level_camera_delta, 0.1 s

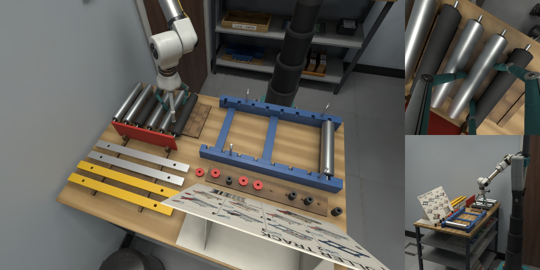R -170 652 579, -12 99 4, 94 12 -32, 82, tips 0 -23 200, 52 31 200, -52 30 200. Base. Camera 683, -6 82 57, 100 7 0

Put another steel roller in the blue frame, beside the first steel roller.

R499501501500500500507t500491502i500502500m500500500 B500500500
